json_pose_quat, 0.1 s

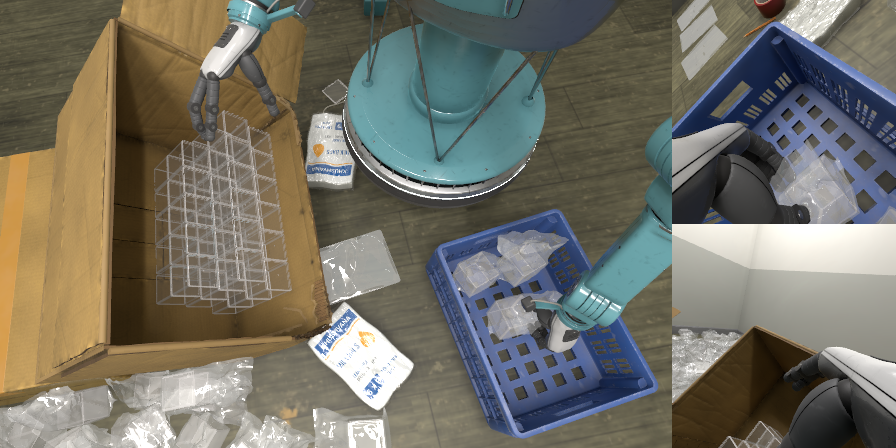R 409 -191 497, 42 41 -81, 90 -29 31, 96, tips 16 -12 123, 21 106 124, 4 106 125. L 312 408 154, -32 -36 -88, -52 -71 48, 27, tips 16 -25 124, 22 -66 126, 4 -66 125. Camera 626 168 1030, -27 -24 -93, -57 82 -4
{"right": {"position": [0.409, -0.191, 0.497], "rotation": [0.030, -0.745, -0.594, -0.303], "gripper": 0.096, "thumb": [0.016, -0.012, 0.123], "index": [0.021, 0.106, 0.124], "middle": [0.004, 0.106, 0.125]}, "left": {"position": [0.312, 0.408, 0.154], "rotation": [0.228, 0.919, -0.307, -0.096], "gripper": 0.027, "thumb": [0.016, -0.025, 0.124], "index": [0.022, -0.066, 0.126], "middle": [0.004, -0.066, 0.125]}}

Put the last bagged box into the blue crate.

{"right": {"middle": [0.004, 0.107, 0.125]}, "left": {"position": [0.311, 0.408, 0.154], "gripper": 0.011, "thumb": [0.017, -0.043, 0.119], "index": [0.021, -0.054, 0.122], "middle": [0.004, -0.059, 0.123]}}
